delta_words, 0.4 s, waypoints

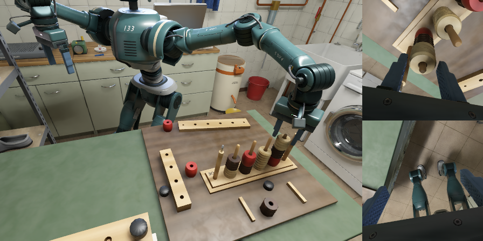R -413 276 649, 0 100 0, -81 0 58, 110. L 339 388 435, 9 99 11, -75 0 66, 45. Base. Camera 544, 3 61 79, 100 -4 0

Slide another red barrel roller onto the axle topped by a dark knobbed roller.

R right 0 L left 39 up 39 away 19 tipaway 1 tipright 1 open 11 B500500500
